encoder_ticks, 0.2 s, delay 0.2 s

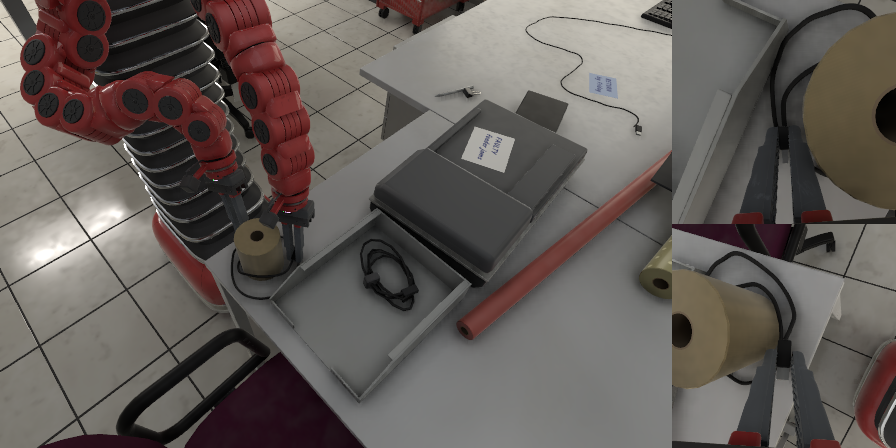R joints -12 -1 28 35 41 -35 -55, 493 -139 45, 39 -10 -92, -90 -25 -35, 14. L joints -67 31 30 -11 10 -12 118, 609 -93 25, 19 -17 -97, -87 -48 -9, 9. Torso joints 705. Camera 981 -352 730, -42 43 -80, 69 72 2
1911,2036,2366,2446,2516,1655,1417,14,1280,2399,2391,1925,2166,1910,3386,9,705

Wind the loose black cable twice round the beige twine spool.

1893,2046,2370,2430,2528,1662,1392,0,1354,2407,2384,1907,2298,1917,3203,0,704
